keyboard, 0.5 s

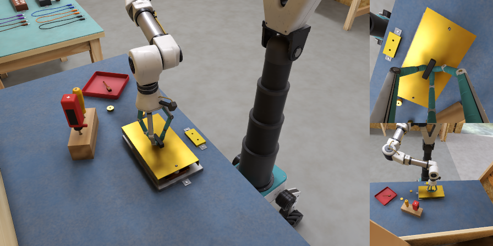R -99 735 738, 4 100 -2, -88 2 -48, 9, tips 0 -20 200, 8 3 198, -3 4 198. Base. Camera 808, 0 67 75, 100 0 0

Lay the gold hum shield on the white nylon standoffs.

> f4 x9
